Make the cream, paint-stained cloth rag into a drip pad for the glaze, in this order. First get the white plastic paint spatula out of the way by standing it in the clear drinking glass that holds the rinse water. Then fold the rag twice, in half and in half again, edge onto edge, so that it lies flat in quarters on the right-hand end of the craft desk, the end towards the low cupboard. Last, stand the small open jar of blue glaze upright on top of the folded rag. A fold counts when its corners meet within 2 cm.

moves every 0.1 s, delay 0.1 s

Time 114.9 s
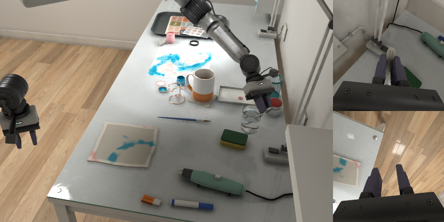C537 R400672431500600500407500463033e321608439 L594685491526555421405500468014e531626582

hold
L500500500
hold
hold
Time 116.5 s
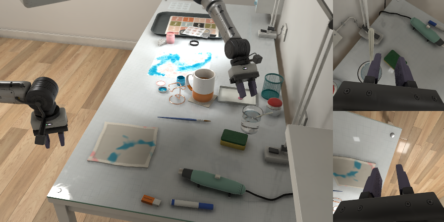C537 R420679438499600500403499474033e338620439 L575675500520568429403503476032e537611601

R546514514500508499500 L442508504518508501500
R547515516500508500500 L439510504519508501500
R547515516499508500500 L439511503519507502500
R548515515499508499500e547513512 L440513502518507502500
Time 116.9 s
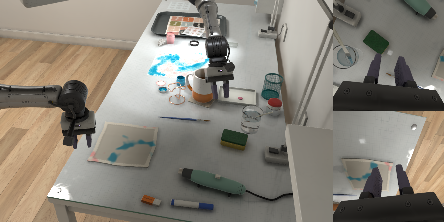C537 R440685444499600500401499486033e356630443 L550679501512585448401506487032e535614603

R548515515500508499500 L440516503518508502500
R547515514500508500500 L441521503517507502500
R547515515500508500500 L444523503515507501500
R548514515500508499500 L445525503514506501500
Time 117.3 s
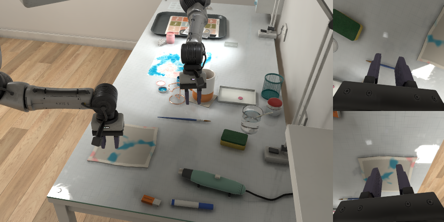C537 R460692451499600500400499498033e377635450 L525687502505595471400505499032e530622596

R546516515500508499500 L445526504514506502500
R543521514500507500500 L446528503514506502500
R538528512500506500500e546495523 L449530503514506501500
R527535508499504499500e538495521 L460537502511504501500
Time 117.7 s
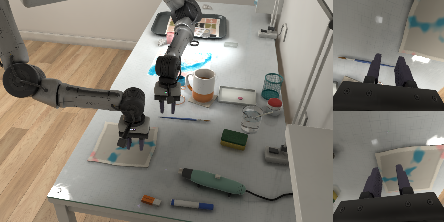C537 R480700458499600501400499509033e398636460 L501698503501600490400502509032e522633587

R515538504499502499500 L472542502507503501500
R506532502 L485538502
R501522501 L495528501501500500500
R500512499 L501514500
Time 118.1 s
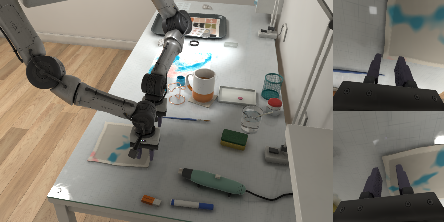C537 R486714460500600500401500512033e412634469 L491714504500600500401500513032e512641579

L501504500500500500500
hold
hold
R500506500500501500500 L500506499
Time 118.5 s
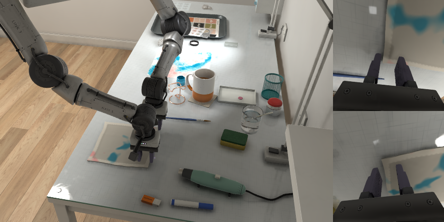C537 R486716460500600500401500512033e413634471 L491717504500600500401500513032e511642578

R500512500 L500511499
R500514500 L500513500
R500513500 L500512500
L500507500
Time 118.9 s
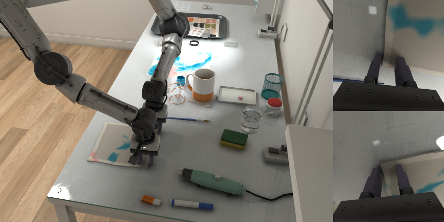C537 R486721460500600500401500513033e416633473 L491721504500600500401500513032e509643577

R500502500 L500502500
hold
hold
R499502500500500500474 L500502501500500500475
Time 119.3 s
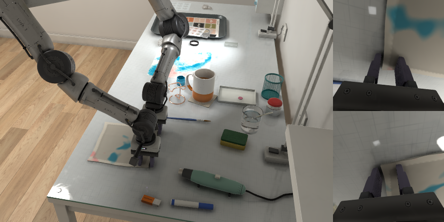C537 R486722460500600500401500513033e418632475 L491722503500600500401500513032e509643577

hold
hold
hold
hold
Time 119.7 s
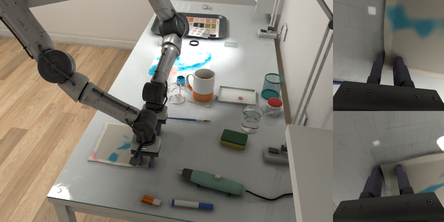C537 R486722460500600500401500513031e418632475 L491722503500600500401500513020e509643577

hold
hold
L500502501
hold
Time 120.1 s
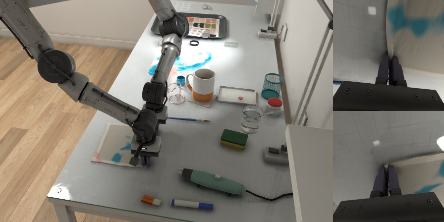C537 R486722460500600500401500513007e418632475 L491722503500600500401500513007e509643577

hold
R496492500500500499500 L497491501500499498500
R493482501500500497500 L494480502500499496500
R486473501500500495500 L486473502500499495500
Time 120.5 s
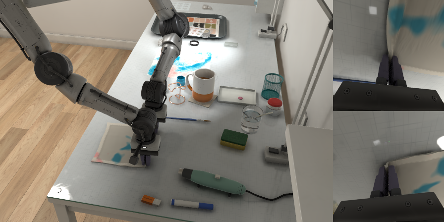C537 R486719460501600500401501513006e416633473 L491719504502600500401502512006e509643577

R481468502500499495500e450513476 L480469503500499495500
R473470503499499495500e449510478 L472471503500499495500
R467475504499499495500 L467476504500499494500
R463482505500499495500 L462483505499499495500
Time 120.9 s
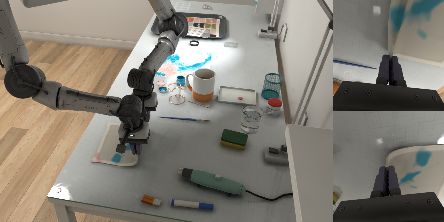C537 R477707461509600499401509512006e396639464 L481707505509600499401509511006e508644579

R462488504500499495500 L461490505499499495500
R461495505500499495500 L461497505500499495500
R460502505499499494500 L460502505500499494500
R461510505499499494500 L461510506500499494500
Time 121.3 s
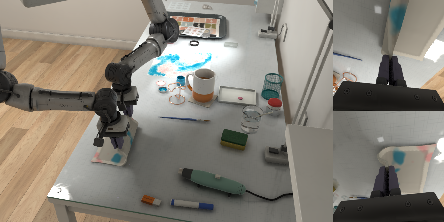C537 R460703462517599499402517510006e375642460 L465703506517599499402517509005e499648578

R465517505500499495500e460500502 L464517506500499495500
R472525504500499495500e469500504 L470524504499499494500
R479529502499499494500e477502507 L477529503499499494500
R485527502499499495500 L485527503500500495500
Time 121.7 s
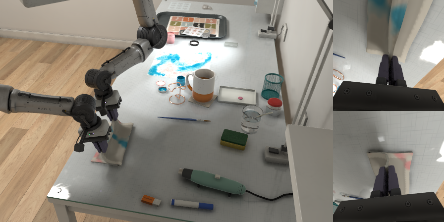C537 R447711464525597499404525509006e358643461 L450711508526597498404526507005e486652575

R492521502499499496500 L492522502500500497500
R498511500 L498512500
hold
L500500500500500500500
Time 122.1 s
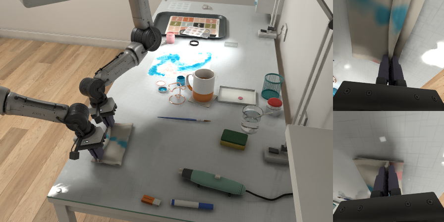C537 R443719464530595498405530507006e354644464 L447719509530596499405530507005e480654573

hold
R500500500500500500525 L500500500500500500525
hold
hold
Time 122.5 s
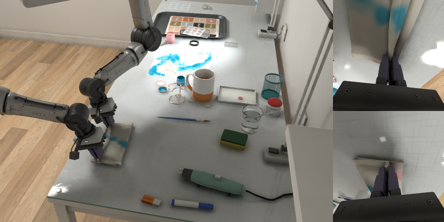C537 R443719464530596498405530507006e354644464 L447719509530596499405530507005e480654573

hold
hold
hold
hold
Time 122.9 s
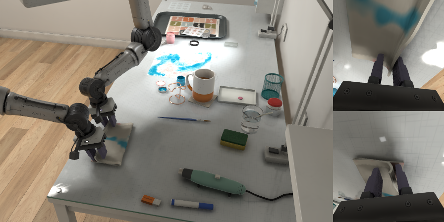C537 R443719464530595498405530507031e354644464 L447719509530596499405530507027e480654573

hold
R499499500 L499499501
R494493502500499500500 L493491503e501500500
R488486504500497501500 L488481508500500501500
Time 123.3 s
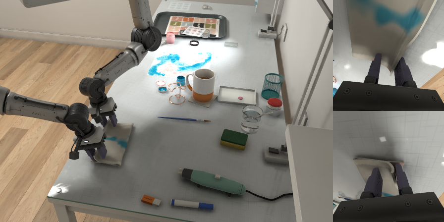C537 R443718464530595498405530507031e354644464 L447718509530596499405530507030e480654573

R489484510498491503500 L495472519500501505500
R496484517497484504500 L507468533501501509500
R504486523496479505500 L522471543501498510500
R507489523496477506500 L530479546500493510500
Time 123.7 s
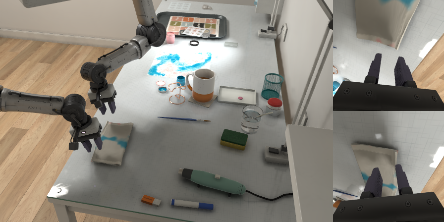C537 R440711470526597499404526490031e350642461 L446706519521598499403521508030e485652581

R507491522495477506500e520497491 L535489547500489508500
R508491522495477506500 L539497546500485506500
R508490522496477506500 L540502545499483505500e534466547
R508491523496477506500 L541503546499483505500
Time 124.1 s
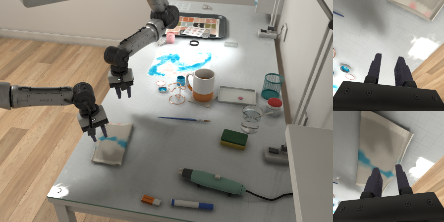C537 R443707479517598499412515456031e357641458 L461702539510600500401510490030e499642603

R508493523495477506500 L541502545499483505500
R509496523495477506500 L541501545499483504500
R510498524496477506500 L541501545499484504500
R511499525496477506500 L542500543499484503500
